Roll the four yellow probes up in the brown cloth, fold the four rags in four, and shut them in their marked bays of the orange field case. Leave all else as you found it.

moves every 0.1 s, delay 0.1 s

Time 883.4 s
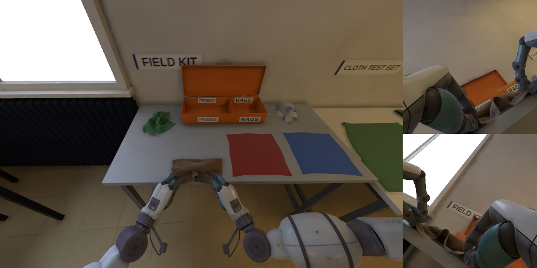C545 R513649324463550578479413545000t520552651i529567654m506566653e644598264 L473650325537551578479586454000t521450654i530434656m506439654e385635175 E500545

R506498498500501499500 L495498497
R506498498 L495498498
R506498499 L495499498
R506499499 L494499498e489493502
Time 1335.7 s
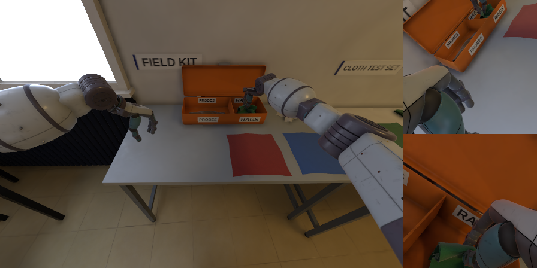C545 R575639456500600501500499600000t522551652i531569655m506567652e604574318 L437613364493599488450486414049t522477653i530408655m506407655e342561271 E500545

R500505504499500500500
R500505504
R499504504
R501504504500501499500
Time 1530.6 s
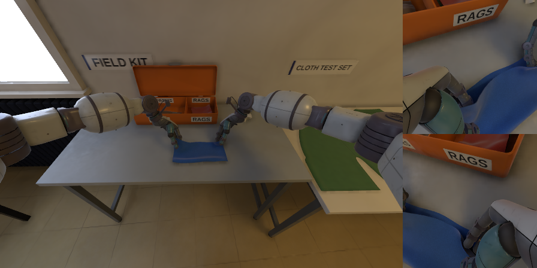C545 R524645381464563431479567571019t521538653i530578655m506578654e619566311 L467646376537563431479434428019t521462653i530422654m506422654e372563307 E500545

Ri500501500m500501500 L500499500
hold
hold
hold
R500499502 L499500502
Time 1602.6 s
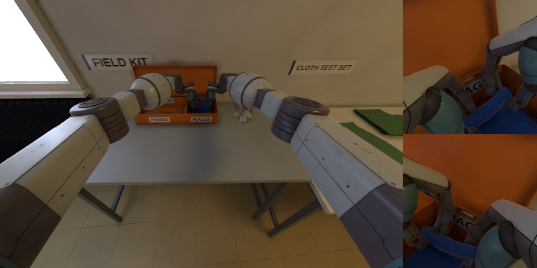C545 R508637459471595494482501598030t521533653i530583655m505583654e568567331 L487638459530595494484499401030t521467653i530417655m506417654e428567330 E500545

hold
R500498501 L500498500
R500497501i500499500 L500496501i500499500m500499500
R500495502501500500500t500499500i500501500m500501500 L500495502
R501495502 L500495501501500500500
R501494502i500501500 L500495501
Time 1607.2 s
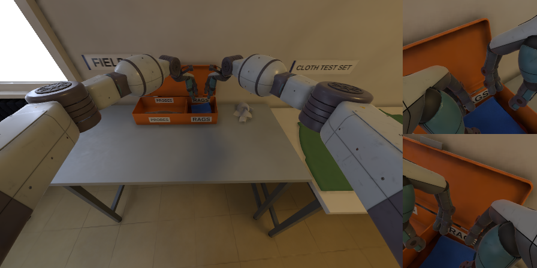C545 R509614452470595493483501598031t521532653i530584655m505584655e585555329 L487615452529595494484498401032t522468653i530416655m506416654e411555329 E500545

R502498495 L499498495499500500500
R502497495499500500500 L499498495
R502497495 L499498494499500500500
R502498495499499500500 L498498494
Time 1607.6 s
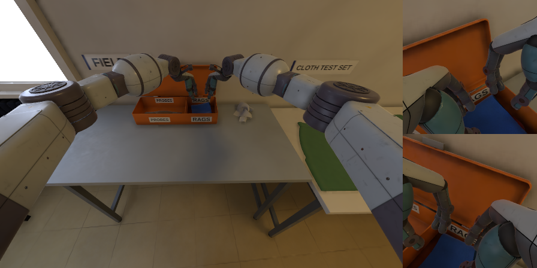C545 R509613450470595492483503598031t521532653i530584655m505584655e588555328 L487614450529595493484497401032t522468653i530416655m506416654e408554328 E500545

R502499494499499500500 L497498495499500500500
R502499494499500500500 L497499495
R502499495 L499499495499500500500
R503499495499500500500 L498499494499500500500
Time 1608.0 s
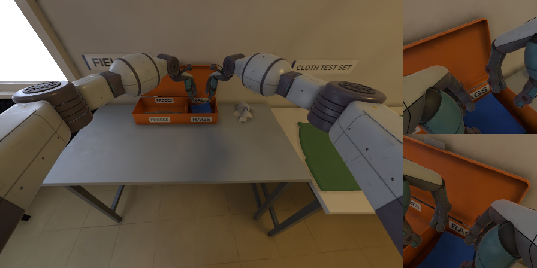C545 R510612448471595491482503598031t521532653i530584655m505584655e590554328 L486613448529595492484496401032t522468653i530416655m506416654e406554327 E500545

R502499494e505495499 L498498494
R502498494499500500500 L497499494499500500500
R502498495499500500500 L497499495
R502500494 L498500494
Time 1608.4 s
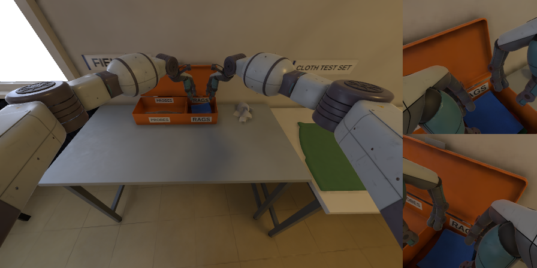C545 R511612446471595491483504598031t521532653i530584655m505584655e593553327 L485613445529595491484496401032t522468653i530416655m506416654e404554327 E500545

R503500495499500500500 L498499495499501500500
R503498495499500500500 L498498495
R502499495 L498499495499500500500
R501499494 L498499494
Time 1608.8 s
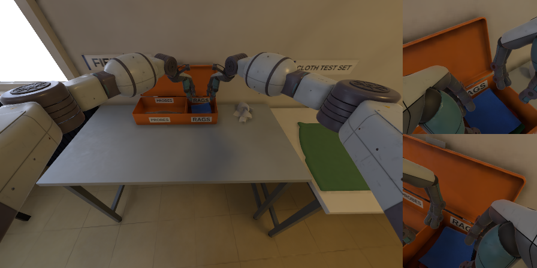C545 R512612443471595489483506598031t521532653i530584655m505584655e595553326 L484613443529595490483494402032t522468653i530416655m506416654e402554326 E500545

R502499495499500500500 L497499494499500500500
R503498495 L497499495e494495498
R502498495 L498499495499500500500
R502499495499500500500 L499498495
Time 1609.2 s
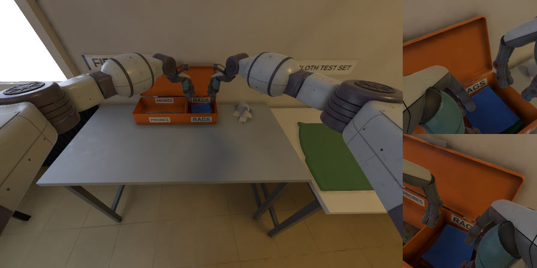C545 R513611441471595489483506598031t521532653i530584655m505584655e597553325 L483612441529595489484493402032t522468653i530416655m506416654e399553325 E500545

R502500495 L499498495499500500500
hold
R500500499
hold
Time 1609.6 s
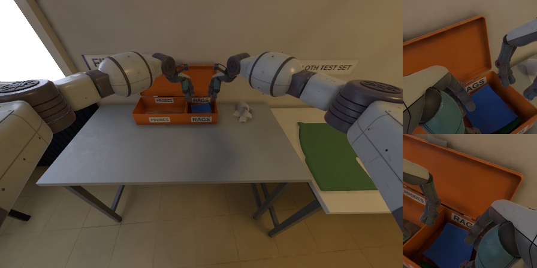C545 R514611439471595488483507598031t521532653i530584655m505584655e599552324 L482611439529595488484493402032t522468653i530416655m506416654e397552324 E500545

hold
R505500499500499500500 L502500498500501500500
R510499497501497499500t500499500i500501500m500501500 L505499495501503501500t500501500i500499500m500499500
R518497495501496497500 L509497491502506502500
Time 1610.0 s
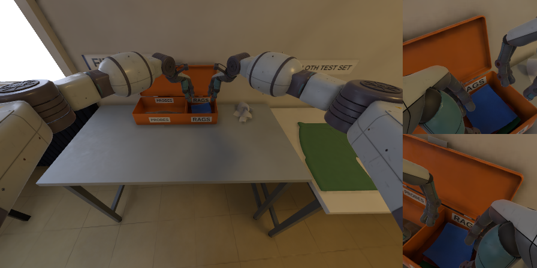C545 R514611439471595488482507598031t521532653i530584655m505584655e600552324 L483612439529595488483492402032t522468653i530416655m506416654e398552324 E500545

R524496493502495496500 L514496488503508503500i500499500m500498500
R530494491503493495500t501498500i500501500m500501500e522493490 L517495485503509504500i500499500m500499500
R535495490503492494500e524492489 L520495483504511505500t500501500i500499500m500499500
R537494490503491494500t500498500i500502500m500502500e525493487 L521494482504512505500i500499500m500499500
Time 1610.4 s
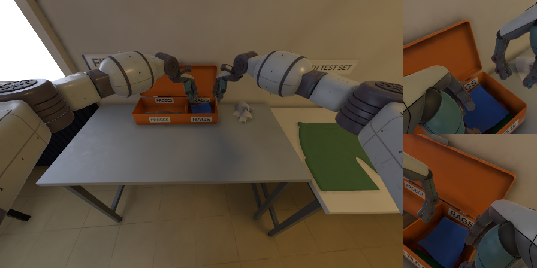C545 R523610437477597489475505597034t521531653i530585655m505585655e606551321 L487610434524596489474495404034t521469653i530415655m506414654e397551324 E500545

R538495489503491494500i500501500 L520495481504512504500t500502500i500498500m500498500
R538494489503491493500t500498500i500502500m500502500 L520494482503512504500m500499500
R538494490502492493500t500499500i500501500 L520494482503512505500t500502500i500498500m500499500
R537497491502493495500t500498500i500502500m500502500 L523495482504512505500m500499500e505492503
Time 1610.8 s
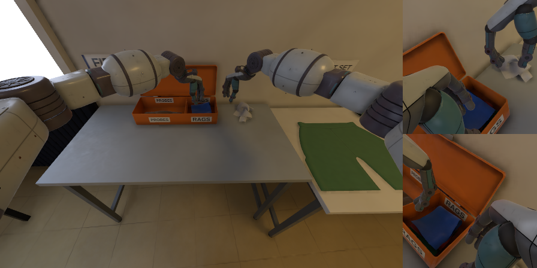C545 R539607432487599491464503593037t521529653i530587655m505587655e617549315 L495608427516598491458499409037t521471653i530413655m506413655e397549324 E500545

R539500493502494496500t500499500i500501500m500501500e520498486 L524497483504511504500t500502501i500499500m500498500e506493503
R540503495502495497500t500498500i500502500m500501500e519499486 L528498485503511504500i500499500e511496505
R539504497502497498500i500501500e517501486 L530500487502511503500t500502500i500499500m500498500e516499507
R539508497501498498500t500498500i500502500m500502500e516504487 L532503490502510503500i500498500e520501508
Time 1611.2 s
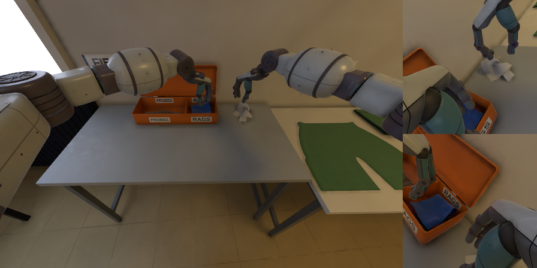C545 R555606430494600494456503590041t521528653i530589655m505589655e625548309 L505606420508600495444500417041t521473654i530411655m506411655e400547326 E500545

R540507498501498498500i500501500m501501500e515504487 L532504494502508502500i500499500e522501508
R540507498501498498500t500498500i500502500m501502500e514504487 L533505495502507502500t500502500i500498500m500499500e524502508
R540507498502498498500i500501500m500501500e514504487 L533505495501507501500m500499500e524502508
R540507498502498499500t500498500i500502500m500502500e513504488 L533504495501508501500t500502500i500498500m500498500
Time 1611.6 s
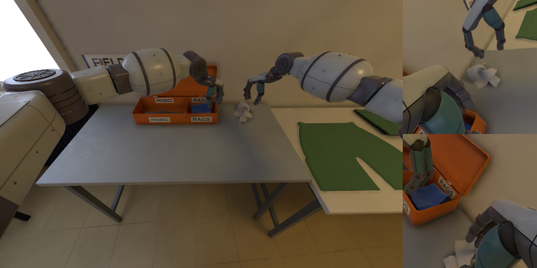C545 R572609429497600496453502588044t521526653i530591655m506590655e632550304 L518608417504600497434500425044t521474653i530410655m506410655e408547329 E500545

R539507498502498499500i500501500m500501500e512504488 L532505496502507502500
R535505498501498499500t500498500i500501500m500502500 L529503496502506502500t501502500i500499500m500498500
R529506498501498498500 L525504496501506501500
R521505498 L518503497501504500500i500499500
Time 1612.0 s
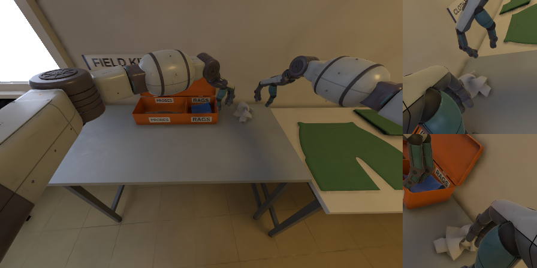C545 R587612428498600499450500587048t521524653i530592655m506592655e636552299 L531610415501600499427500432048t521476653i530408655m506408655e418548332 E500545

R514502500501499499500 L511502498501503500500
R507500500 L505500499
hold
hold
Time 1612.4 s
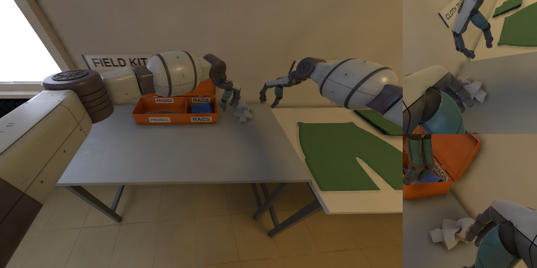C545 R594613428499600500449500586049t521523653i530593655m506593655e638553297 L536611414500600500424500435050t522477653i530407655m506407655e423549332 E500545

R500500500
hold
R496502500499502500500 L497501498
R492504500499504499500t501500500m500499500 L492501495
R484507500498506499500 L486501492499500501500
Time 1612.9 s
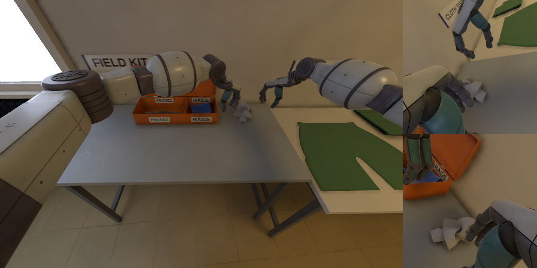C545 R593614428500600499450501587049t521523653i530593655m506593655e638553297 L536611414500600500424500435050t522477653i530407655m506407655e422549332 E500545

R479508500497508499500t500501500i500499500 L481501489
R473511500496510498500t500501500m500499500e490494511 L476501486499500501500
R470514500495512497500t500502500i500498500m500499500 L472502484499500502500
R467514500495513498500t500501500i500499500 L470501483e470494491
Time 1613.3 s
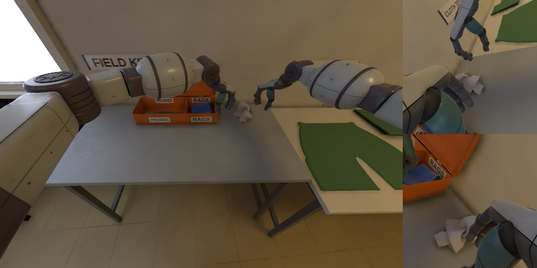C545 R584618427502600494462506592047t521524653i530592655m506592655e635552300 L527611409499600499424499435050t522477653i530407655m506407655e414549330 E500545

R468516500494513498500 L471502482498500501500e470495490
R472519502494513498500 L471502482498500501500e471496490
R475524503494513498500 L471503482498500502500
R480527505494513498500 L471502483498500502500
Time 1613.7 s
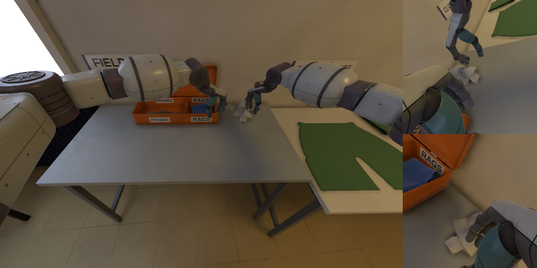C545 R572625427502599485480515597046t521525653i530591655m506592655e628551307 L515612402497600498424496435050t522477653i530407655m506407655e402547326 E500545

R483528506494512499500 L471500483
R486531506495511499500e475509516 L471501483498500501500
R489532504496509499500 L471502483498500502500
R493529502 L475502485
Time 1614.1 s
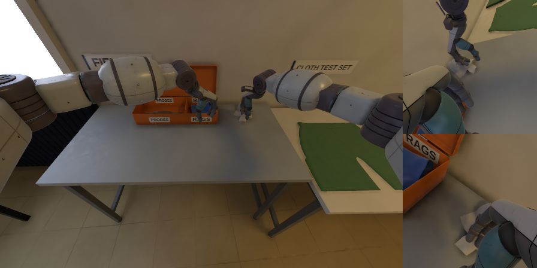C545 R566637429500597477497523597046t521525653i530591655m506592655e618555314 L503613395495600496424494435050t522477653i530407655m506407655e390547321 E500545

R498526500 L479502487e481496489
R500519500 L485501490499500501500
R501513500 L490499493
L495501496
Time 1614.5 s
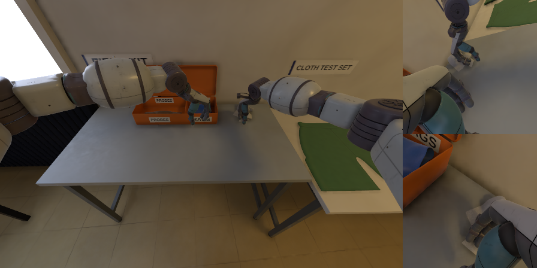C545 R564646429500597476499524597046t521525653i530591655m506592655e613560316 L495613390494600495424492435050t522477653i530407655m506407655e382546316 E500545

hold
R500500500 L500500501499500500500
hold
L500500500
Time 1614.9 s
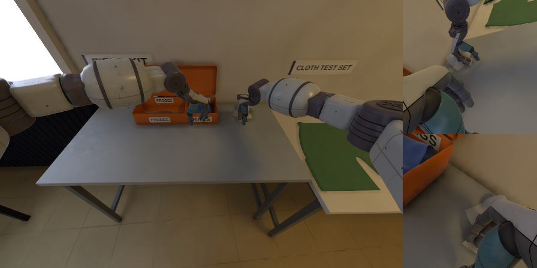C545 R564647430501597476499524597046t521525653i530591655m506591655e613561316 L494613389494600494424492435050t522477653i530407655m506407655e381546316 E500545

hold
R500501500
R500502500
R500503500
R500503500
